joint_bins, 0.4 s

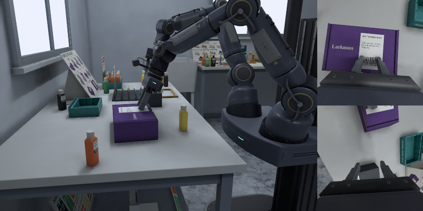R joints 14 13 25 99 -31 61 -60, 478 -235 172, 25 0 -97, 95 -17 25, 60. L joints -35 46 -3 83 -40 47 57, 560 -39 90, 42 0 -91, 1 -100 0, 40. Torso joints 395. Base. Camera 663 909 353, -17 -95 -27, -98 18 0

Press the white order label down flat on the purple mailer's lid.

128 128 128 128 128 128 128 140 131 131 130 117 131 134 120 93 128 128 128 128
